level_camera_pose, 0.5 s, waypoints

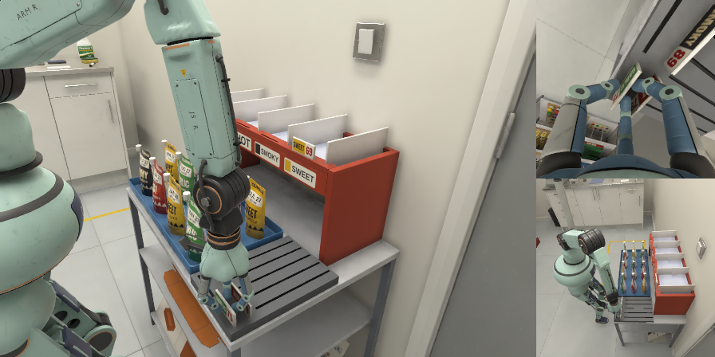R -72 519 496, 0 100 -1, 82 1 58, 21, tips 0 -18 146, 16 9 146, -16 9 146. Base. Camera 571, 1 44 90, 100 -2 0
R482630374500600499582501558021t500500500i500500500m500500500 B500500500

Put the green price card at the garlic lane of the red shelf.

R482631374500600498582501558012t500505500i497498500m504498500
